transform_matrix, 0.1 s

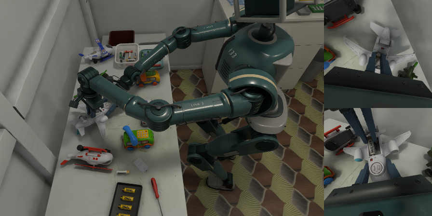R 622 230 794, 47 71 -53, 86 -51 8, 46. L 646 292 838, 16 9 -98, 86 -50 9, 13. Base. Camera 216 783 1614, 15 -60 -79, -97 -24 0
right matrix: 0.210 0.858 0.470 0.622 0.495 -0.507 0.705 0.230 0.843 0.084 -0.531 0.794; gripper: 0.046
left matrix: 0.485 0.860 0.160 0.646 0.860 -0.502 0.093 0.292 0.160 0.092 -0.983 0.838; gripper: 0.013
base: 0.000 0.000 0.000

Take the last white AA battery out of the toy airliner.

right matrix: 0.210 0.858 0.470 0.622 0.494 -0.507 0.706 0.230 0.844 0.084 -0.530 0.795; gripper: 0.037
left matrix: 0.484 0.860 0.161 0.646 0.860 -0.501 0.093 0.292 0.161 0.094 -0.983 0.838; gripper: 0.009
